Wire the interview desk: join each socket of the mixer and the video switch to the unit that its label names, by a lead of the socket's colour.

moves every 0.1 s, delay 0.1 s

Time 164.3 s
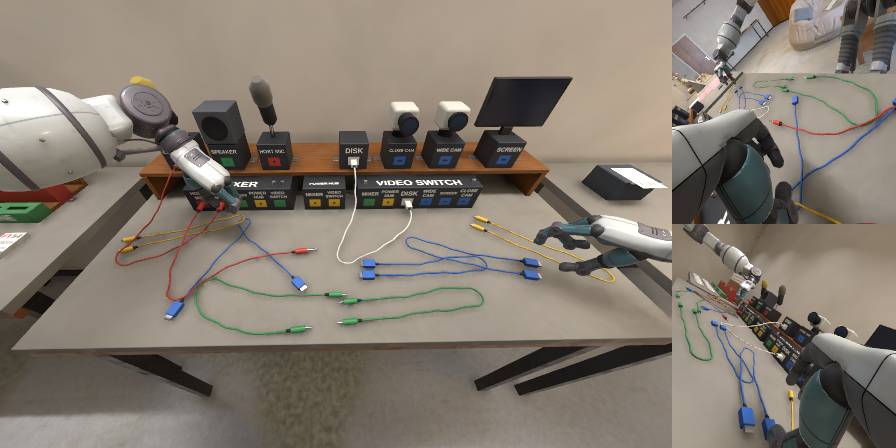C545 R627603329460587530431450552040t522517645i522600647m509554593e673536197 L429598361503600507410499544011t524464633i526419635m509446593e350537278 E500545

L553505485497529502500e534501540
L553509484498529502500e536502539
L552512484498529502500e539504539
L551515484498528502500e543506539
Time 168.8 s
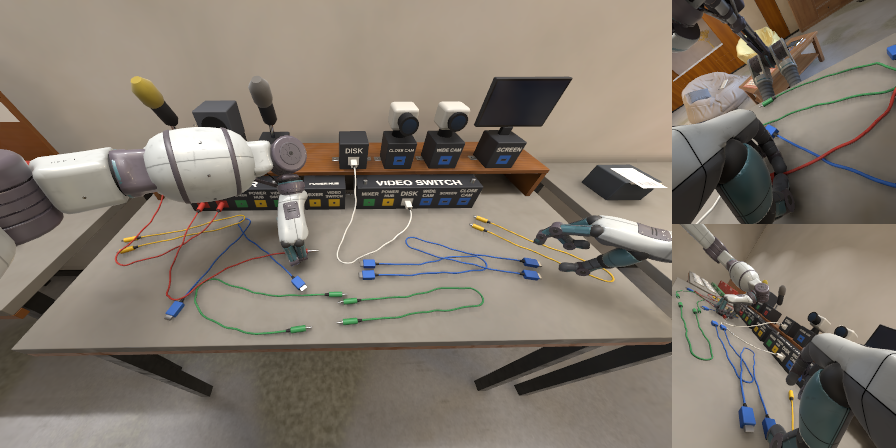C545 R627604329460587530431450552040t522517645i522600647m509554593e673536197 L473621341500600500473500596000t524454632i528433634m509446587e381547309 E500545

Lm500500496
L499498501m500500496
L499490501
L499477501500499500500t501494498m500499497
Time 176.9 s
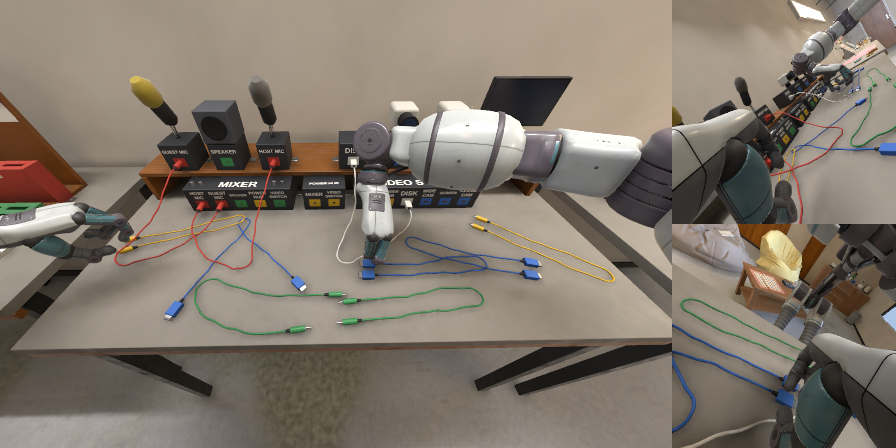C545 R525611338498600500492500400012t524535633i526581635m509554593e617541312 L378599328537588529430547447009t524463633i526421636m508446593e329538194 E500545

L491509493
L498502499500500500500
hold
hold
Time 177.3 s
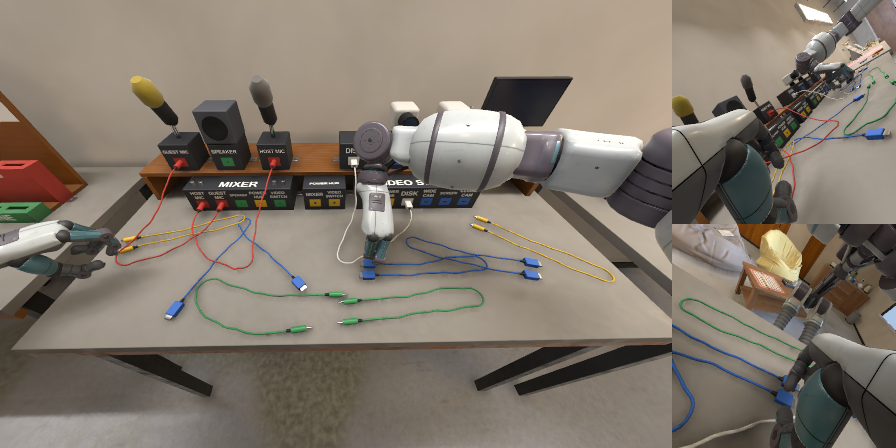C545 R525611338498600500492500400012t524535633i526581635m509554593e618541312 L373604324539587531433550446009t524463633i526421636m508446593e330539189 E500545

R503505493
R505511486500499500500
R507515484
R505516488
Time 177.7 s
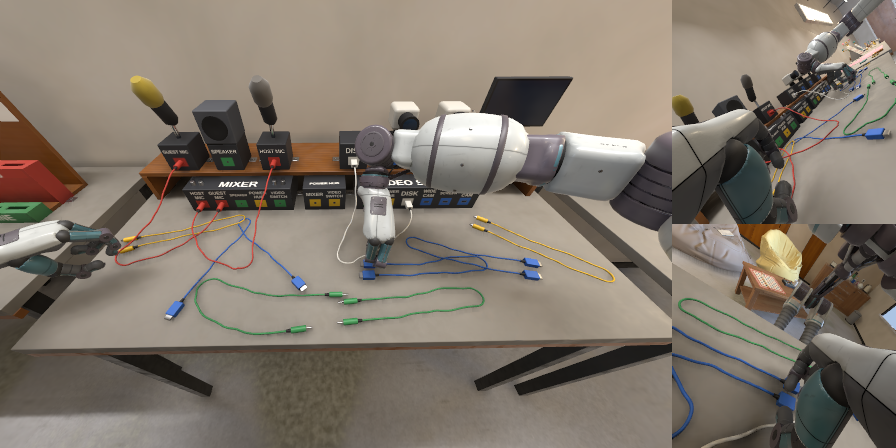C545 R527613336498600500492500400012t524535633i526581635m509554593e620542311 L373604324539587531433550446009t524463633i526421636m508446593e330539190 E500545

R503516493e504506497
R501515497e501504499
R500508500
R500504500
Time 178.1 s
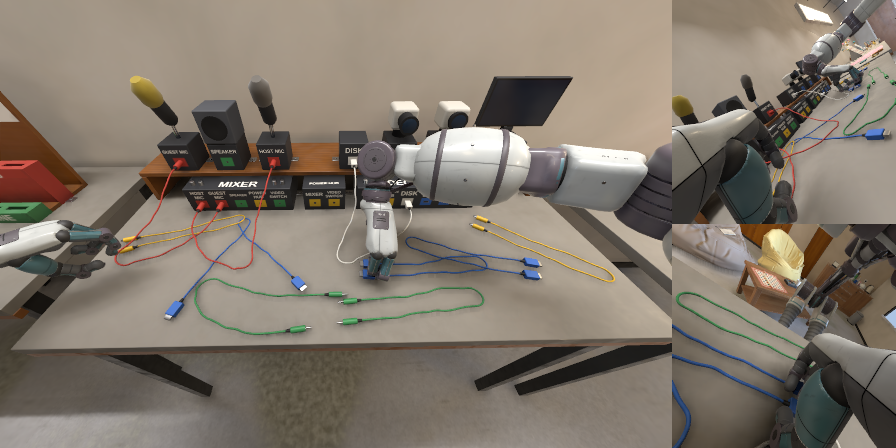C545 R528618332498600500492500400012t524535633i526581635m509554593e621545310 L373604324539587531433550446009t524463633i526421636m508446593e330539190 E500545

Rt501503500i500498501
Rt500505500i500496501
hold
Rt500503500i500496501
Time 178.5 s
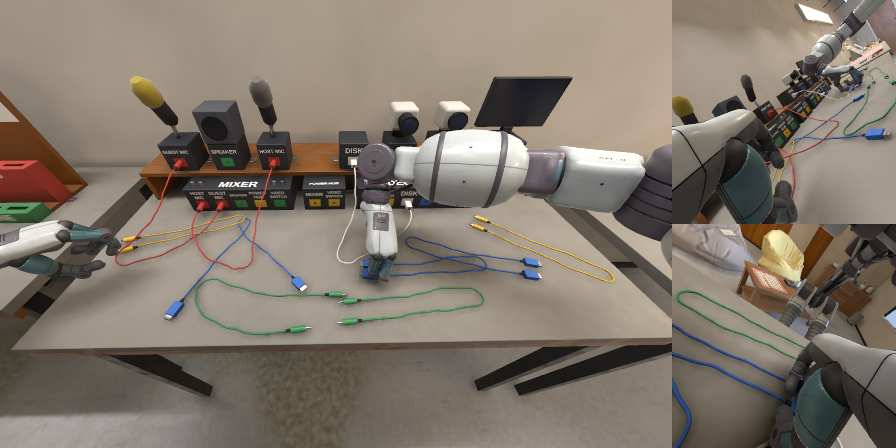C545 R528620332498600500493499400008t524537633i527578635m509554593e621545310 L373604324539587531433550446009t524463633i526421636m508446593e330539190 E500545

Rt500502500i500496500
Rt500502500i500496500
Rt500503500i500495500
Rt500504500
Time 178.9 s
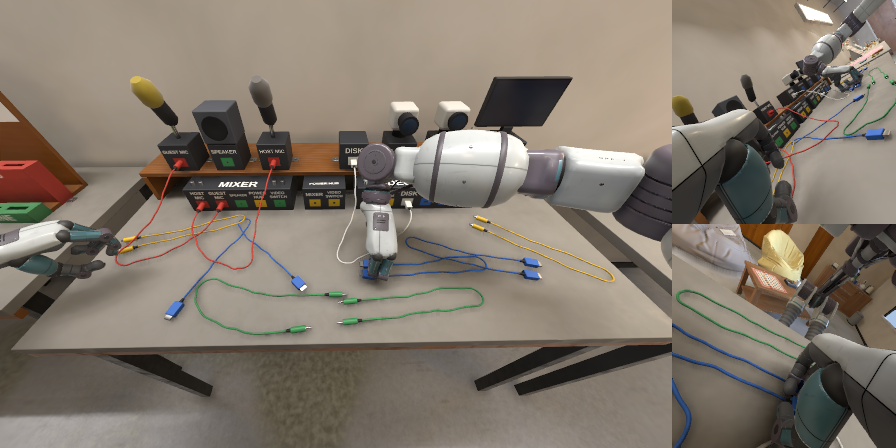C545 R528620332498600500493500400002t524541633i527573635m509554593e621545310 L373604324539587531433550446009t524463633i526421636m508446593e330539190 E500545

Rt500504500i500496500
Rt500504500i501495500
Rt500504500
Rt500504500i501495500
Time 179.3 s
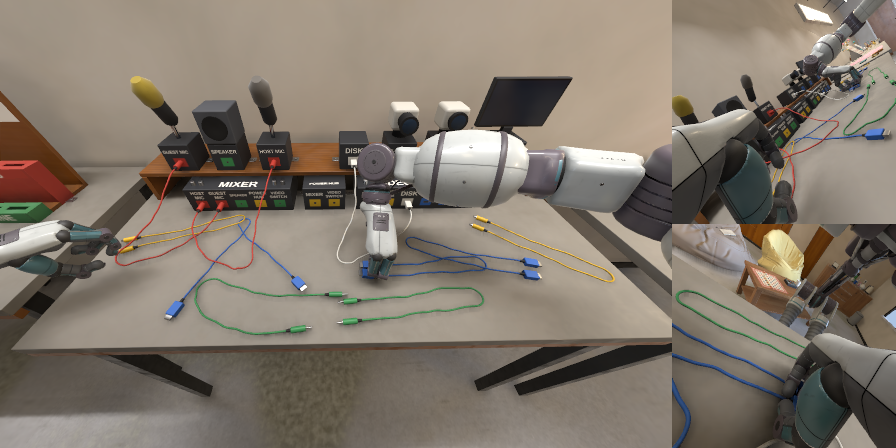C545 R528620332498600500493500400000t524545633i527569635m509554593e621545310 L373604324539587531433550446009t524463633i526421636m508446593e330539190 E500545

Rt500501499i500499500
Rt500504498i500496498m500500497
Rm500500496
hold
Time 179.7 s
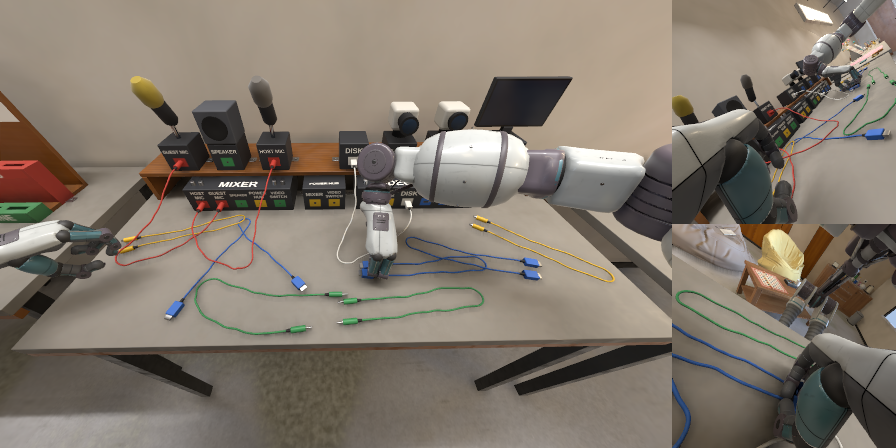C545 R528620332498600500493500400000t524546634i528567635m509554593e621545310 L373604324539587531433550446009t524463633i526421636m508446593e330539190 E500545

Rm500500496
Rt501504498
hold
Rm500500499
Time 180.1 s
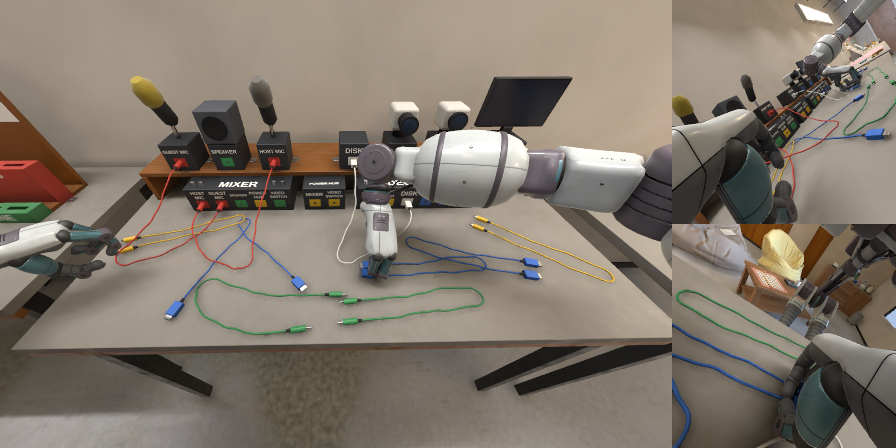C545 R528620332498600500493500400000t524547633i528567635m509554587e621545310 L373604324539587531433550446009t524463633i526421636m508446593e330539190 E500545

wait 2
R500493501
R500484501
R503472502500503500500m500500499
R507466504500508500500m500500498e510483494
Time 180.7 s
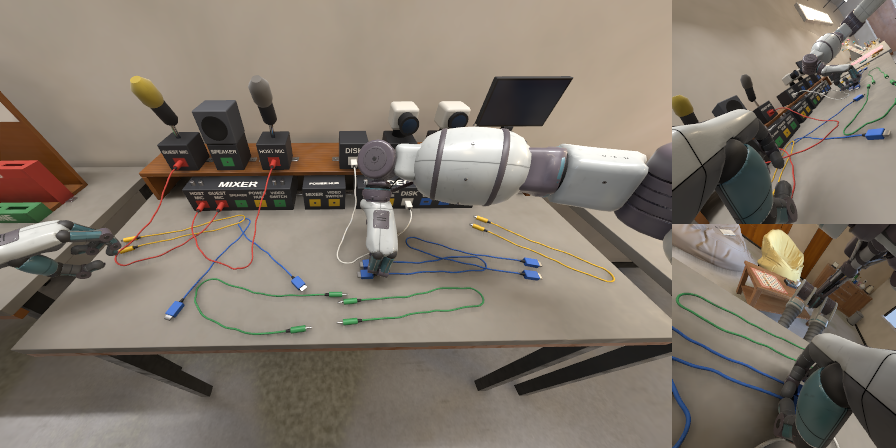C545 R528617332498600500492500400000t524547633i528567635m509554587e621544309 L373604324539587531433550446009t524463633i526421636m508446593e330539189 E500545

R516470511500517500500m500500497e522484485
R523480517499525501500m500500497e528490479
R529488520498530502500e533497473
R531490521499531502500e533498471
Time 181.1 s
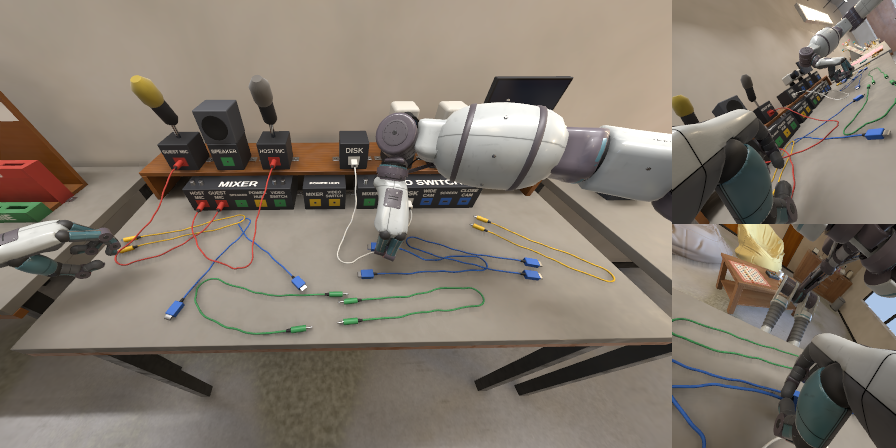C545 R533605336498600500472500404000t524547633i528567635m509554584e629539305 L373604324539587531433550446009t524463633i526421636m508446593e331539190 E500545

R531492520500532502500e533498469
R530494520500532501500m500500501e531499469
R530497520500531502500e529500468
R530500520500531502500m500500502e527502468
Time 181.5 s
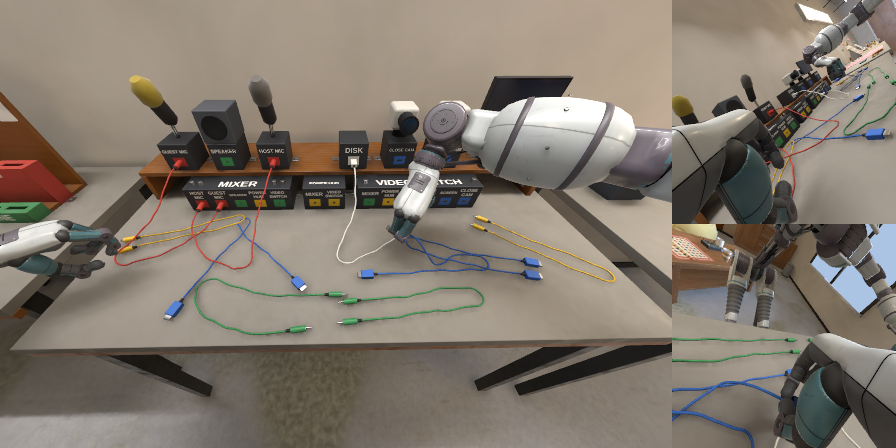C545 R545602344496600501434498425000t524547633i528567635m509554583e642538293 L373604324539587531433550446009t524463633i526421636m508446593e330539189 E500545

R530504520500531502500m500500502e525501469
R530507519500531501500e525502467
R530509520501531502500e522502469
R530510520502532502500
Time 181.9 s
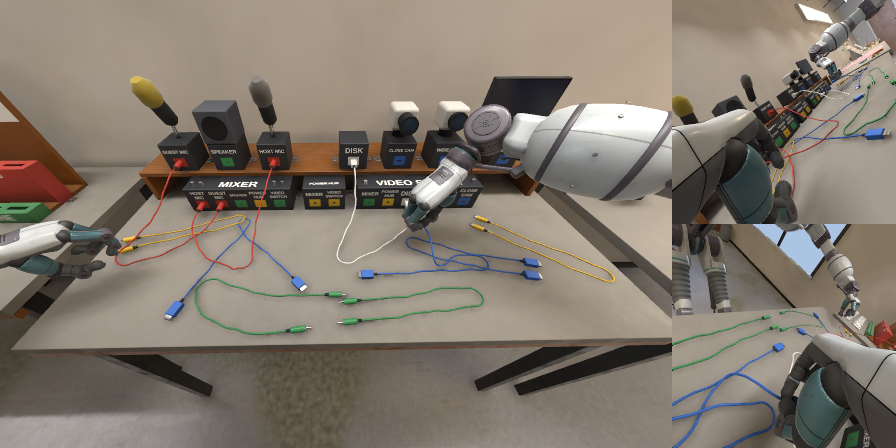C545 R557603352495600502408496460000t524547633i528567635m509554585e651538281 L373604324539587531433550446009t524463633i526421636m508446593e330539190 E500545

R530513519502532501500
R529513519502530501500
R522512522501523501500
R514511526501515501500e500500500
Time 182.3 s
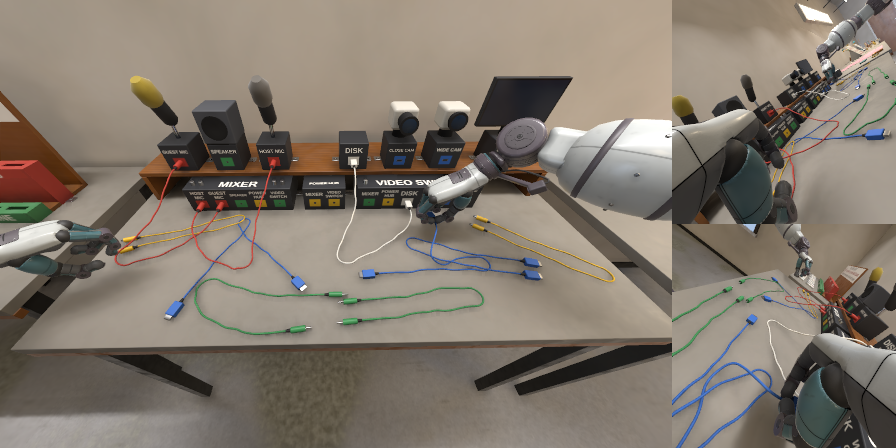C545 R568607360495600505400495498000t524547633i528567635m509554585e659540269 L373604324539587531433550446009t524463633i526421636m508446593e330539190 E500545

R505509526501507500500
R501507522
R499503513
hold
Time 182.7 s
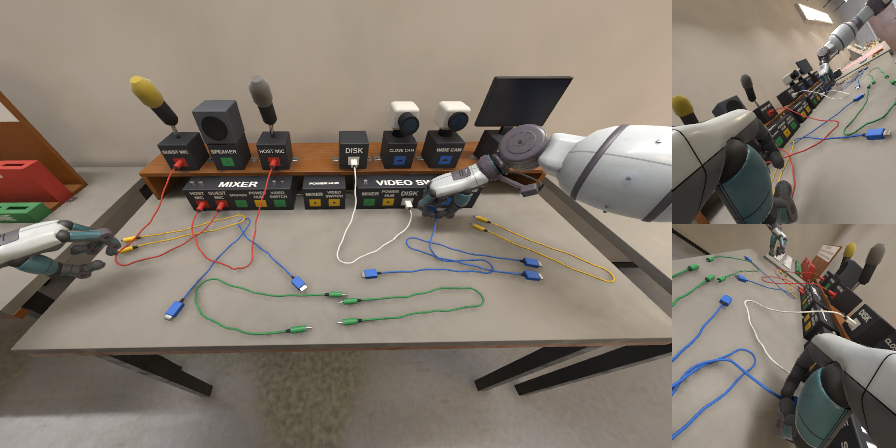C545 R573611370495600507402494516000t524547633i528567635m509554585e658540271 L373604324539587531433550446009t524463633i526421636m508446593e330539189 E500545

Rm500500499
R500500499m500501498
Rm500501497
R500502503
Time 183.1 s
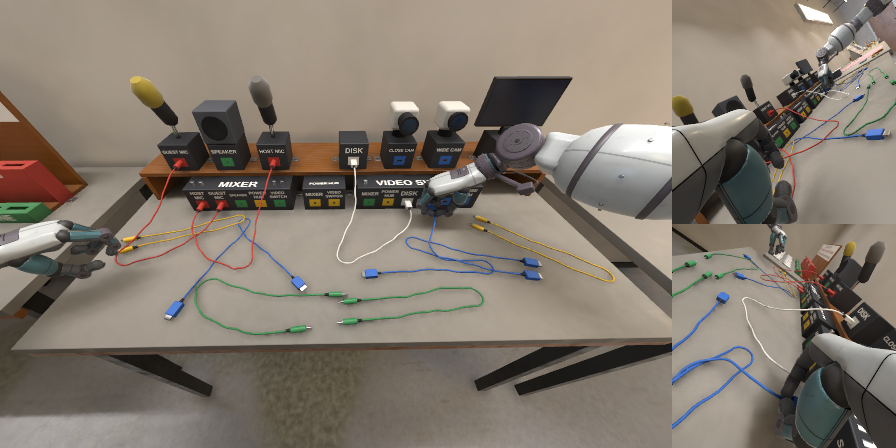C545 R573611372495600507402494516000t524547633i528567635m509555585e657540272 L373604324539587531433550446009t524463633i526421636m508446593e330539190 E500545

R499505507500499498500
R499506511
R498505511500499498500
R500503510
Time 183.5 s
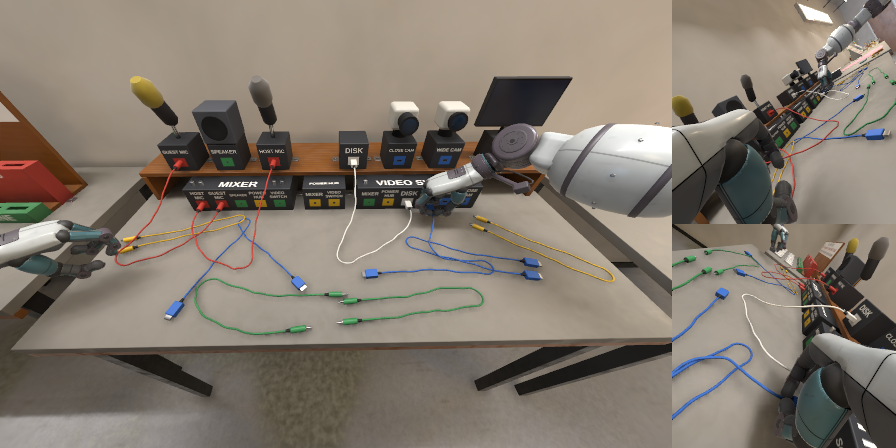C545 R573613374497600507401495515000t524547633i528567635m509555582e655541275 L373604324539587531433550446009t524463633i526421636m508446593e330539190 E500545

R501501509
R501500506
R501500504m500500499
hold
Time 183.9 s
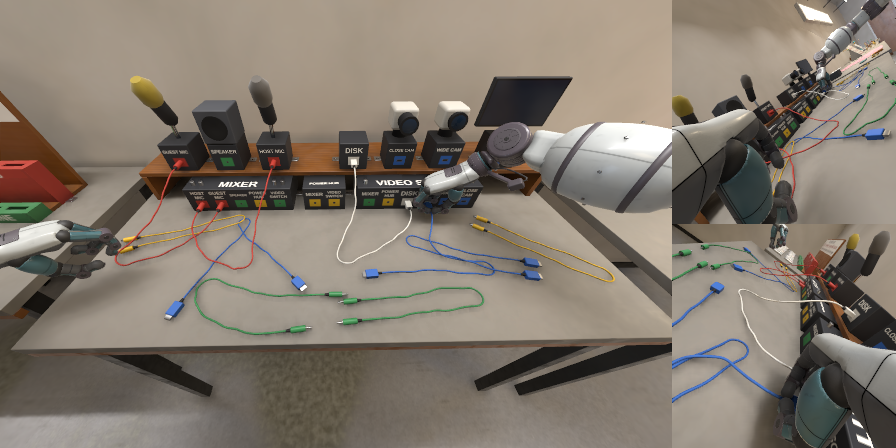C545 R573614377497600507401496515000t525546633i528567635m509555582e654542278 L373604324539587531433550446009t524463633i526421636m508446593e330539190 E500545

Rm500500501
hold
Rm500499503
R500499503500499499500m500499503
R500499504500497498500m500499503
